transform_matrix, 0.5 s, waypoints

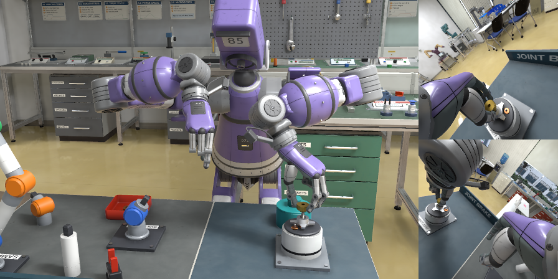R 546 -64 209, 0 0 -100, 97 25 0, 22, tips 15 21 124, 15 72 126, 6 43 74, -10 40 66. L 592 165 126, 0 -1 -100, -43 -90 1, 21, tips 15 -28 124, 23 -65 125, 6 -64 125, -10 -43 56. Base. Camera 1545 90 558, -95 -14 -29, -14 99 -1
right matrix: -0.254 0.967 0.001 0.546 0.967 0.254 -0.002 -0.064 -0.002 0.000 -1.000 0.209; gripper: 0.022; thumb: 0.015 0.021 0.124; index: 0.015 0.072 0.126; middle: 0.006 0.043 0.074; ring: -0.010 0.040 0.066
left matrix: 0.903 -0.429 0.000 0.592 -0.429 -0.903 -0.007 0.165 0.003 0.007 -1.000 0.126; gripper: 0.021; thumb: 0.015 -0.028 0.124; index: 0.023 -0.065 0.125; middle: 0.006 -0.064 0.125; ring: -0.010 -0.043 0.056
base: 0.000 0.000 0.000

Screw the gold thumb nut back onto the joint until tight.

right matrix: -0.255 0.967 0.000 0.546 0.967 0.255 -0.002 -0.064 -0.002 0.000 -1.000 0.209; gripper: 0.021; index: 0.015 0.072 0.125; middle: 0.006 0.044 0.074; ring: -0.010 0.041 0.066
left matrix: 0.860 0.510 0.004 0.593 0.510 -0.860 0.000 0.165 0.004 0.002 -1.000 0.128; gripper: 0.006; thumb: 0.016 -0.041 0.120; index: 0.022 -0.058 0.123; middle: 0.007 -0.057 0.122; ring: -0.010 -0.042 0.056
